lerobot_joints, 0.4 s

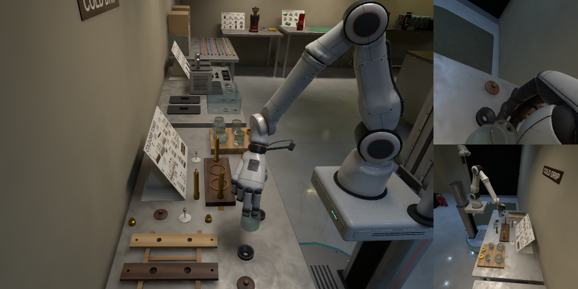R joints 21 16 137 46 52 -153, 429 4 148, 1 0 -100, 37 93 1, 39, tips 21 36 177, 34 96 178, 9 95 178, -14 57 85, -30 57 77. Torso joints 553. Base. Camera 618 702 840, -7 -85 -53, -100 6 3
{"j1.pos": 20.9, "j2.pos": 15.7, "j3.pos": 136.5, "j4.pos": 45.8, "j5.pos": 52.1, "j6.pos": -153.4, "grip.pos": 29, "thumb_x.pos": 21.4, "thumb_y.pos": 35.5, "thumb_z.pos": 176.6, "index_x.pos": 34.0, "index_y.pos": 96.4, "index_z.pos": 178.0, "middle_x.pos": 8.6, "middle_y.pos": 95.3, "middle_z.pos": 177.7, "ring_x.pos": -13.8, "ring_y.pos": 57.3, "ring_z.pos": 85.4, "little_x.pos": -30.1, "little_y.pos": 57.0, "little_z.pos": 77.2, "t1.pos": 552.7, "forward.pos": 0.0, "left.pos": 0.0, "turn_left.pos": 0.0}

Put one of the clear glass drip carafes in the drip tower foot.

{"j1.pos": 29.0, "j2.pos": 6.5, "j3.pos": 139.1, "j4.pos": 38.5, "j5.pos": 56.5, "j6.pos": -146.5, "grip.pos": 18, "thumb_x.pos": 22.4, "thumb_y.pos": 53.6, "thumb_z.pos": 172.7, "index_x.pos": 32.7, "index_y.pos": 86.9, "index_z.pos": 176.0, "middle_x.pos": 8.4, "middle_y.pos": 87.3, "middle_z.pos": 174.5, "ring_x.pos": -14.3, "ring_y.pos": 58.4, "ring_z.pos": 81.2, "little_x.pos": -30.4, "little_y.pos": 58.5, "little_z.pos": 72.6, "t1.pos": 552.6, "forward.pos": 0.0, "left.pos": 0.0, "turn_left.pos": 0.0}
